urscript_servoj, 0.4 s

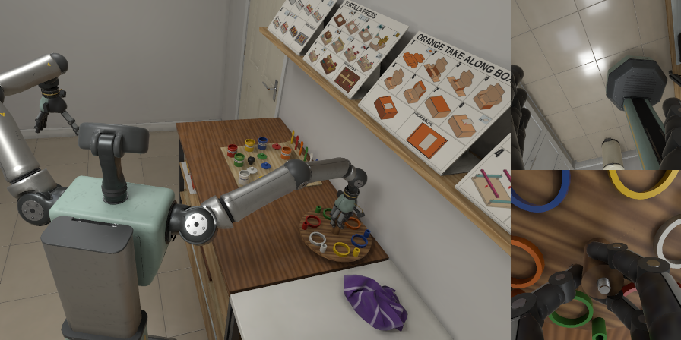R joints -50 129 -13 48 -44 64 -35, 443 -764 90, -3 4 -100, -58 81 5, 28, tips 0 -18 144, 23 1 145, 0 27 147, -23 -2 144. L joints -18 146 21 88 -83 53 -158, 490 412 319, 0 0 -100, 0 -100 0, 126, tips 0 76 145, 23 -74 147, 0 -74 147, -23 -74 147. Torso joints 686. Base. Camera -695 -384 1104, 82 0 -58, 9 -99 12
servoj([-0.8671, 2.2507, -0.2343, 0.8292, -0.7631, 1.1158, -0.6154]) # right
rq_move(198) # right
set_thumb([0.000, -0.018, 0.144]) # right
set_index([0.023, 0.001, 0.145]) # right
set_middle([0.000, 0.027, 0.147]) # right
set_ring([-0.023, -0.002, 0.144]) # right
servoj([-0.3076, 2.5554, 0.3688, 1.5392, -1.4565, 0.9223, -2.7630]) # left
rq_move(0) # left
set_thumb([0.000, 0.076, 0.145]) # left
set_index([0.023, -0.074, 0.147]) # left
set_middle([0.000, -0.074, 0.147]) # left
set_ring([-0.023, -0.074, 0.147]) # left
set_torso([0.686])
set_base([0.000, 0.000, 0.0000])

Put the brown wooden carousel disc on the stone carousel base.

servoj([-0.8704, 2.2488, -0.2314, 0.8285, -0.7603, 1.1143, -0.6136]) # right
rq_move(205) # right
servoj([-0.3089, 2.5569, 0.3701, 1.5388, -1.4564, 0.9227, -2.7616]) # left
set_base([0.000, 0.000, 0.0001])
